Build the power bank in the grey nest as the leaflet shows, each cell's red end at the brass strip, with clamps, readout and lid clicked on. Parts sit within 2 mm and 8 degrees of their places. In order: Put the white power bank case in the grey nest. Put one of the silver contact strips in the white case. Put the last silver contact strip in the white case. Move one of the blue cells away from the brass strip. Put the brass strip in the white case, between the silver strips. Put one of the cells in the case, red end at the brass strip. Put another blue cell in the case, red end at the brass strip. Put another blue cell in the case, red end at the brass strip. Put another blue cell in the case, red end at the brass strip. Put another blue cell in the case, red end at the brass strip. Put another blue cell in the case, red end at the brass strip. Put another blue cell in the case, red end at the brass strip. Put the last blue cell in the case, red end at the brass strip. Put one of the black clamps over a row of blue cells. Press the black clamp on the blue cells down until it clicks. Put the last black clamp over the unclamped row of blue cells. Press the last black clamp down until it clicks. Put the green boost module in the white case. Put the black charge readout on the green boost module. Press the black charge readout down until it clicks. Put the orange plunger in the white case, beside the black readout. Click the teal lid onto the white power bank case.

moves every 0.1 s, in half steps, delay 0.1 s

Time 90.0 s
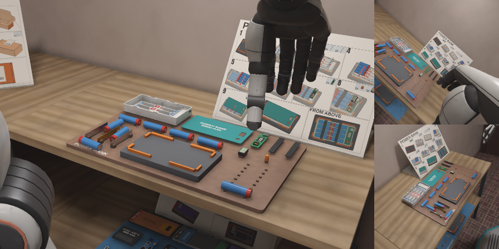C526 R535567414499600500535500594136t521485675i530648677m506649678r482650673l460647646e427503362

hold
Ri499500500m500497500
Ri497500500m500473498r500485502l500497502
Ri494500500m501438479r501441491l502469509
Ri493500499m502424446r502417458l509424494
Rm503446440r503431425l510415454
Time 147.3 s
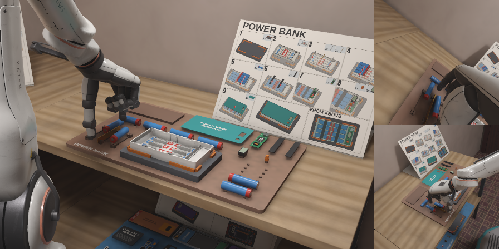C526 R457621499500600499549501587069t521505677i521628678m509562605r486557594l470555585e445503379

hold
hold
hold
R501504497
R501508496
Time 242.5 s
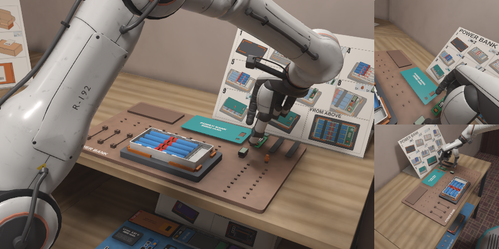C526 R550617491474596511519493598045t521521677i521612678m509562605r486557594l469555585e489519396

R560512514492548507500
R538510510496532501500
R521508505497518499500
R507506502
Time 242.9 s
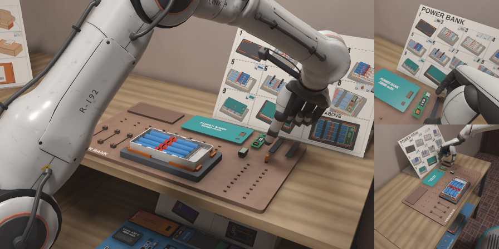C526 R562620494471594515548501588045t521521677i521612678m509562605r486557594l469555585e491521398

hold
hold
hold
hold
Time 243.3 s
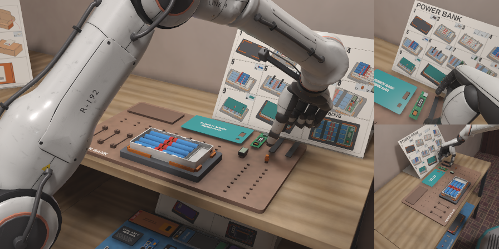C526 R563621494472595515549501587045t521521677i521612678m509562605r486557594l469555585e491521398

hold
hold
R497498499
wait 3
R497502499
R497506499500502500500
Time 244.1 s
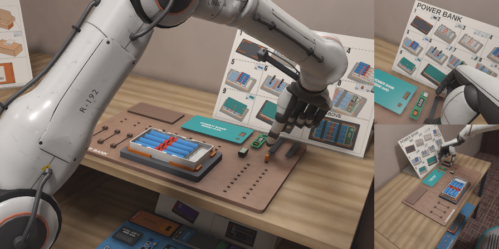C526 R563621494472595515549501587045t521521677i521612678m509562605r486557594l469555585e491521398

R499512498
R499512498
R499512498
R498508501
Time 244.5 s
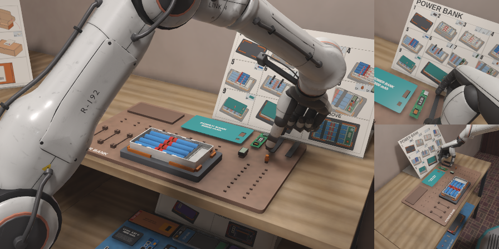C526 R563624494472595515550501587045t521521677i521612678m509562605r486557594l469555585e491522399

R498504501
hold
hold
Rt500505500i500495500
hold
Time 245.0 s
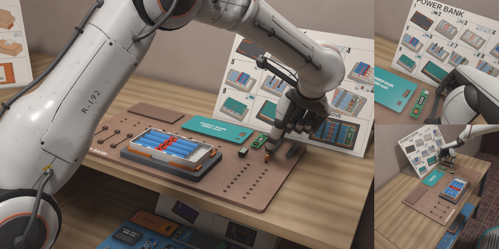C526 R563625494472595515550501587043t521522677i521611678m509562605r486557594l469555585e491522399

Rt500505500i500495500
Rt500505500i500495500
Rt500501500i500498500
Rt501504499i501495499m500500498r500500498l501500498
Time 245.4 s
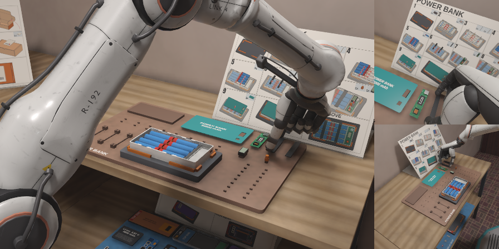C526 R563625494472595515550501587038t521525677i521607678m509562605r486557594l469555585e491522399

Rt501505499m500499495r500500496l501501496
Rr500500496
Rm500500495r500500496l501501496
Rm500500496r500500496l500501497
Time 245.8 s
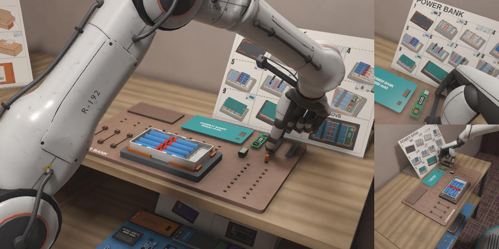C526 R563625494472595515550501587038t521525677i522607678m509561600r486557589l470556580e491522399

Rm500500496r500501496l500501497
R497492499m500501497l500501497
R497480497m500501497r500502498
R488466496
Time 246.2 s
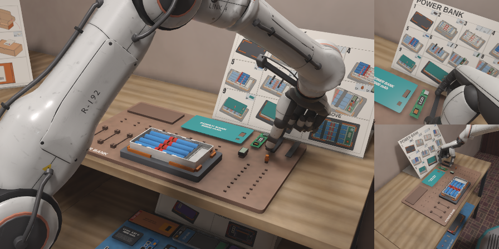C526 R562623494472595515550501587039t522525677i522607678m509562595r486558585l470558576e491522398

R475454494
R455454493
R435466489
R417480487
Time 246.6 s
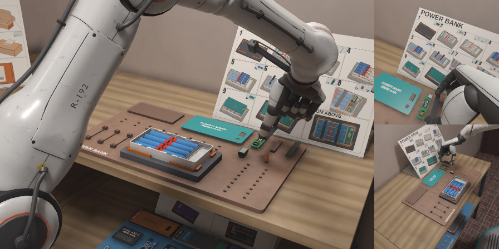C526 R553615493473595515550501586039t522525677i522607678m509562594r486559584l470558576e483515394

R403490484
R394496483
R390498482
R391498481
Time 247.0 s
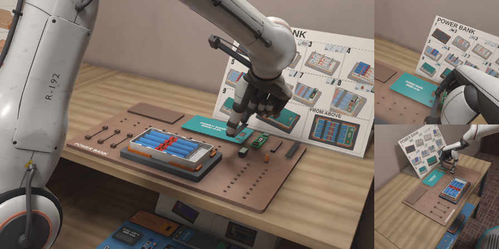C526 R531613490473595515550500586039t522525677i522607678m509562594r486559584l470558576e468507386

R390498482
R390496482
R390498482
R396498482
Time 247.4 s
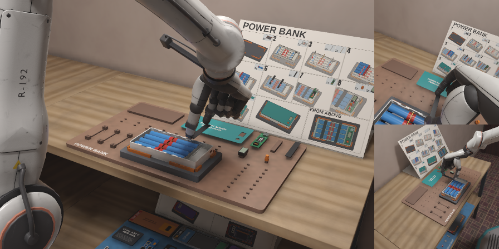C526 R507613486473595515551500586039t522525677i522607678m509562594r486559584l470558576e454502376

R404498486
R419498488
R436498489
R457500492
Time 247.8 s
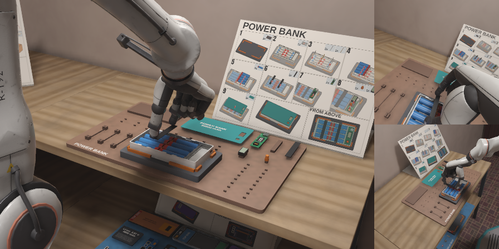C526 R490613483473595515550501586039t522525677i522607678m509562594r486559584l470558576e446501367

R475502496
R491502499
R497500499
hold
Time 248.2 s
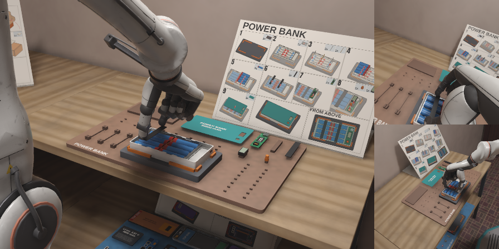C526 R486613482473595514550501587039t522525677i522607678m509562594r486559584l470558576e445501366

hold
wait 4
R502500499
hold
hold
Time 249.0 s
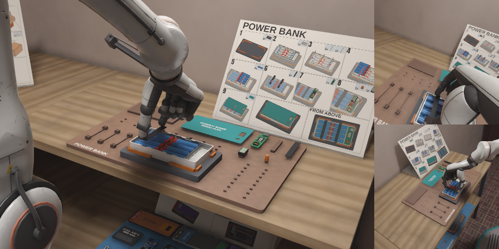C526 R486614482472595514550501587039t522525677i522607678m509562594r486559584l470558576e445501366

hold
R499504498503500501500
R501510496504500501500
R501510496504500501500
R501508497
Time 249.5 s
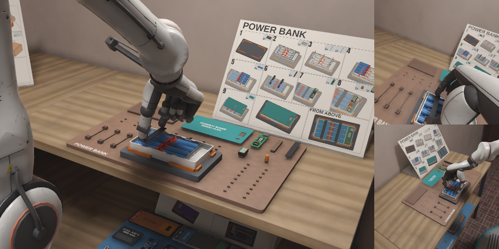C526 R486615482472595516550500587039t522525677i522607678m509562594r486559584l470558576e445501366

R500506500
R500504500m500501500r499500499
Rt500503500i500497500m500500502r499500501l501499502
Rt500499500i500501500m500500508r500499506l501498506
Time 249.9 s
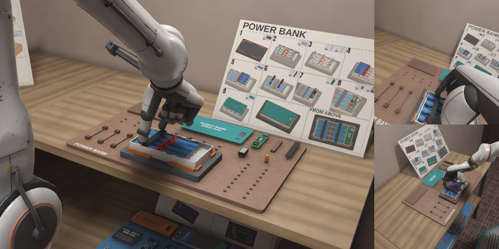C526 R486616482472594517550499587039t522525677i522607678m509562594r486559584l470558576e446501367

Rt500497500i500504500m500499510l500499505
Rm500500508r500501505l500500504
Rr500500503l500500503
Rr500500503
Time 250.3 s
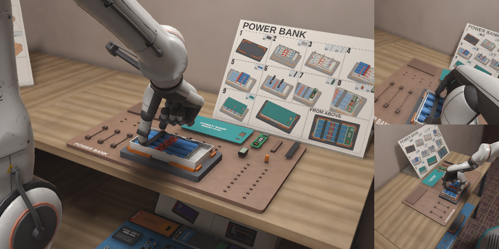C526 R486616482472594517550499587043t521522677i522611678m509562605r486559591l470556582e446501367

Rr500499502
Rl500500501
Rr500499501
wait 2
R499496498
R500494500t500504500i500497500
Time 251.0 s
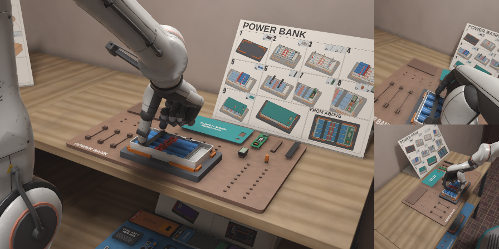C526 R486616482472594517550499587043t522522677i522611678m509562605r486557594l469556584e446501367

R503494501497500499500t500506500i500492500
R503494503497500497500i500490500
R503496501497500497500t500505500i500495500
R501498502497500497500t500504500i500497500
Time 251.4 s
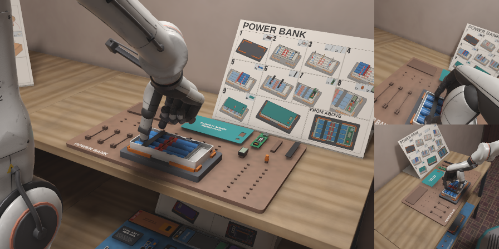C526 R487615483473595515550500587033t522528677i522602678m509562605r486557594l469556584e446501367

Rt499504500
Rt500502500i500497500r500500499
R501502497t500504499i500494499m500500496r500500496l501500497
R501506497t500501500i499499500m499500500r499500500l501500500
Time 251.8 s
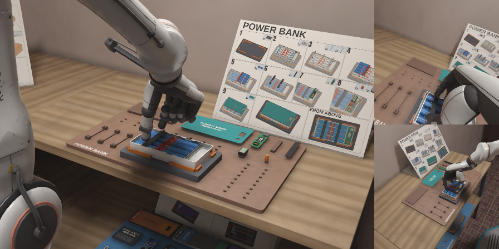C526 R487615483474596514550501587027t521532676i522599678m509562604r486557593l470556584e446501367

R499510498i499501500r500500501
R499514498m500500503
R499516498r500500501
R499522498i500502500
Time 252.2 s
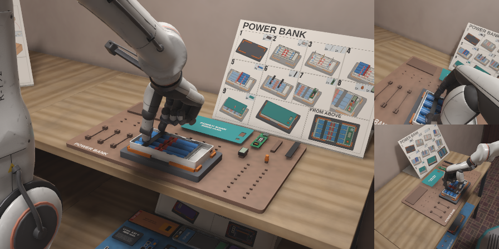C526 R487617483474595515550500586027t522532677i522599678m509562605r486557594l470556584e446501368

R497524499
R497524499i499503501
hold
Rt498505499i499499500m500500498r500500498l500500498
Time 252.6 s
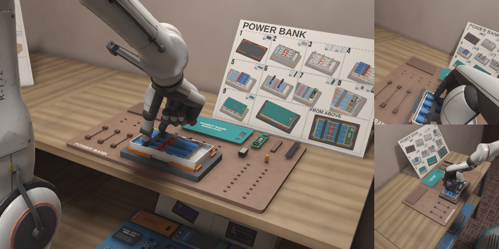C526 R488617483474595514550501587027t523531676i522598678m509562605r486557594l470556584e447501369

Ri500498500m500499495r500500496l500500496
Rr500500496
Rm500500495r500500496l501501496
R496512499m500500495r500500496l501501497
R496500499t498506500r500501496l501501497
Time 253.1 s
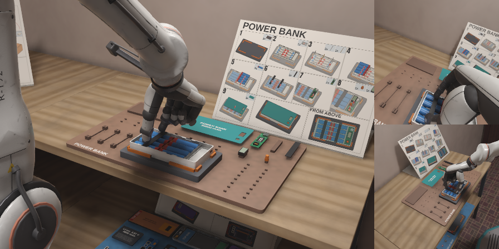C526 R488617483474595514550501586027t523531676i523598678m509561599r486557588l470557579e447501368

R497484499m500501497r500501497l500501497
R504470499m500501498
R520472501t500497500i499503500m500501501r500500501l501500501
R537488502t500489500i499510500m500501505r500500503l500500504
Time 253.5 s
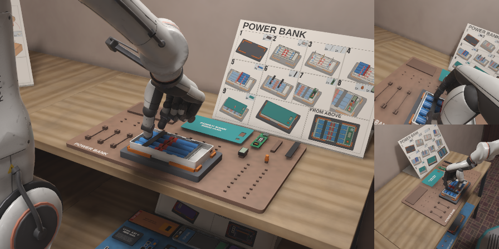C526 R488613483474596514550501587021t521537676i522596678m509562595r486558585l470558576e446501367

R558498503t500485500i499515500m500501506l500500505
R576502505m500501505r500500503
R596506506m500499506r500500503l500500502
R608508506500500500500r500500503l500499502
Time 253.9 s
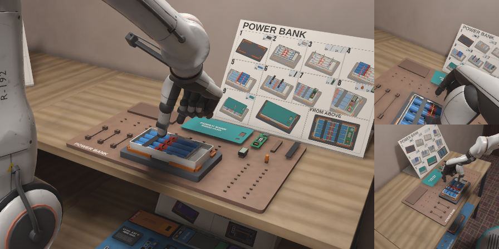C526 R502613484474595514550501587044t521522676i521611678m509563602r486557589l469558581e452502375

R613510506r500500503
R617510507r500500503
R617510507l501499501
R617510507502500499500
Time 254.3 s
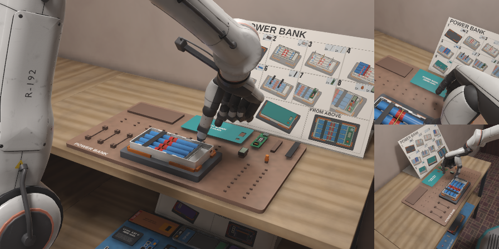C526 R527615486473595514549502587044t521521676i521612678m509562606r486557593l469557583e467507385

R615510508l501499501
R613510508502502499500
R609510508
R600510507
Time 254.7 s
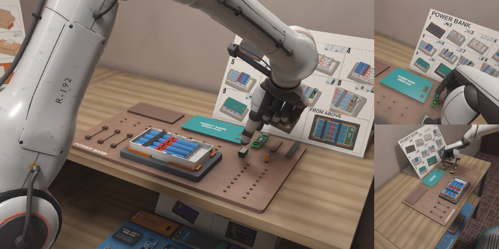C526 R552618488471595514549502587044t521521676i521612678m509562606r486557594l470555584e484516393

R582508505
R565506504
R544504503
R526504501
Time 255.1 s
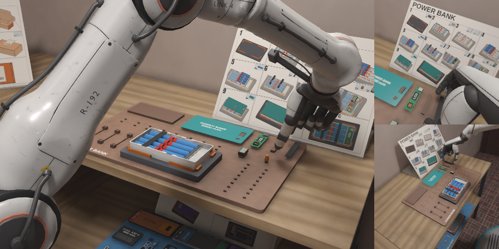C526 R570620489472595514549502587044t521521676i521612678m509562606r486557594l470555584e495524397

R509502501
hold
hold
hold
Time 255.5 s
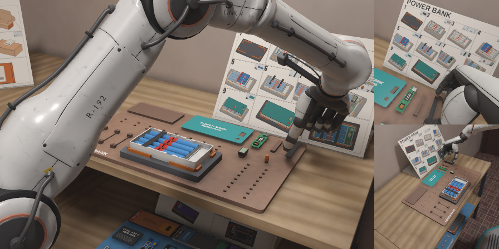C526 R572621489472595515549501587044t521521676i521612678m509562606r486557594l470555584e495524397

R499498498500500500500
hold
hold
hold
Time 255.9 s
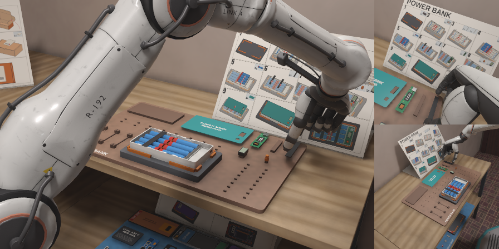C526 R572621489472595515550501587044t521521676i521612678m509562606r486557594l470555584e496524397

hold
R496496499
hold
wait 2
R497502499
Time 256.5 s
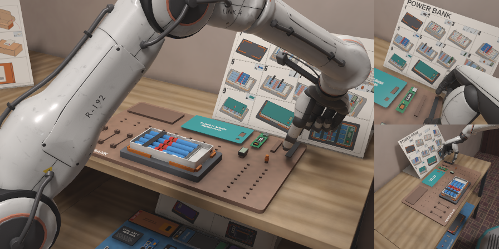C526 R572621489472595515550501587044t521521676i521612678m509562606r486557594l470555584e495524397

R499506498
R499510498
R499512498
R497512499
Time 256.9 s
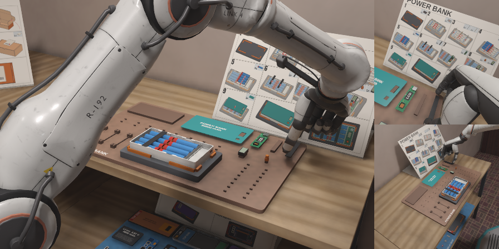C526 R572623489472595515550501587044t521521676i521612678m509562606r486557594l470555584e496525397

R497508499
R497504499
hold
hold
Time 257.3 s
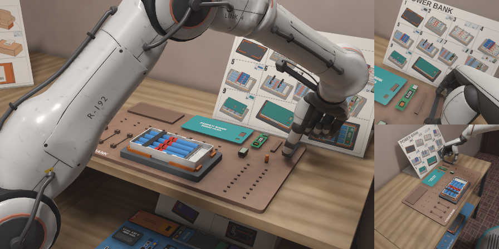C526 R572625489472595515550501587044t521521676i521612678m509562606r486557594l470555584e496525398

Rt500503500i500498500
Rt500506500i500495500
hold
Rt500505500i500496500
Rt500501500i500499500
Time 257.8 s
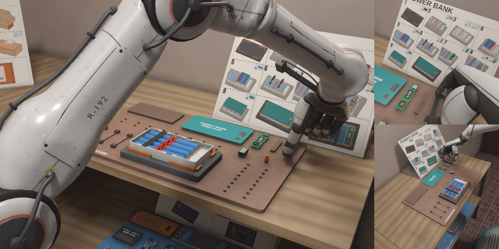C526 R572625489472595515550501587038t521526676i521609678m509562606r486557594l470555584e496525398

Rt500504500i501495500m500500497r500500498l500500498
Rm500499495r500500496l500500496
Rr500500496
Rm500500495r500500496l501501496
Rm500500495r499500496l501501497
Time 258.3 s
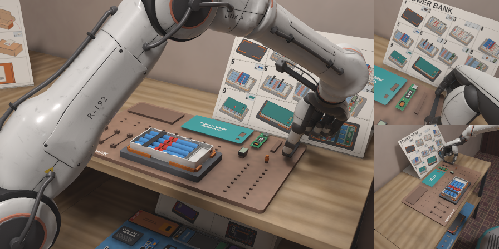C526 R572625489472595515550501587038t521525677i522608678m509561600r486557589l470556580e496525398

Rr499501496l501501497
R497496499m500501497l500501498
R496484499
R493470498m500501498r500502498l500501499
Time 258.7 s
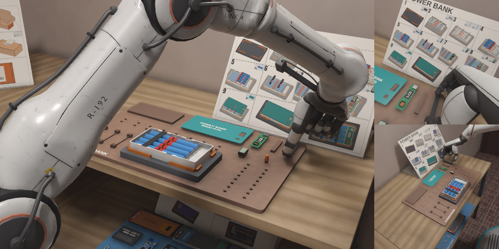C526 R571624489472595515550501587038t521525677i522608678m509562595r486558585l470557577e496525397

R479456495
R458450490
R433458486
R415474482
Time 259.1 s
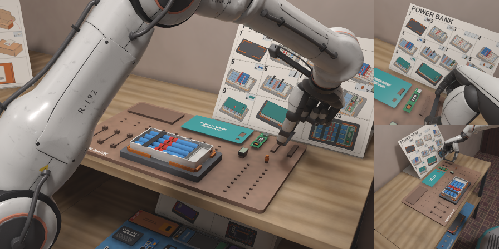C526 R563614487473595515550501587039t521525677i522608678m509562594r486559584l469558576e488517393

R401490478
R389494476
R385496475
R382498474
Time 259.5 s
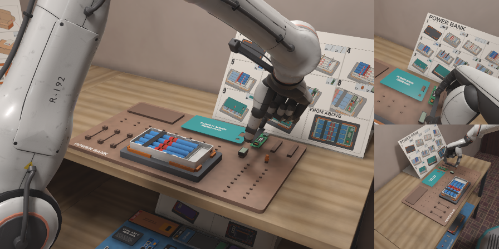C526 R540613483473595515550500586039t521525677i522608678m509562594r486559584l469558576e471508385

R384498473
R387498475
R392498477
R399498479
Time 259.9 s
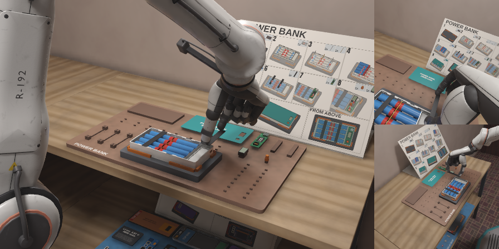C526 R516613477473595515550500586038t521525677i522608678m509562594r486559584l469558576e455502375

R415498482
R433500486
R461502491
R482502496
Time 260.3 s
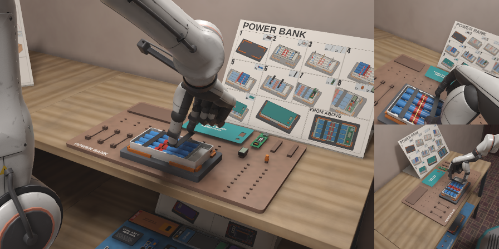C526 R501613474473595515550500587038t521525677i522608678m509562594r486559584l469558576e446501367

R493500498
hold
hold
hold
R500500500
